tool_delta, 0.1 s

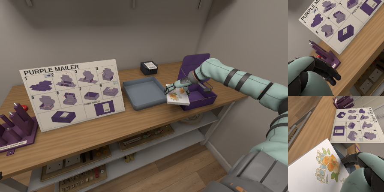R 196 410 513, 2 97 26, -100 0 6, 81, tips 15 -21 98, 18 97 100, 4 95 103. L -394 439 99, -4 100 8, 32 9 -94, 35, tips 12 -15 105, 18 -63 106, 3 -63 105. Base. Head -34 35. Camera 1402, 4 65 76, 100 -6 0

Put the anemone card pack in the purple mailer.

R497481504502500507500t496504501i500479506m501486502 L500500500t500500500i500500500m500500500 B500500500
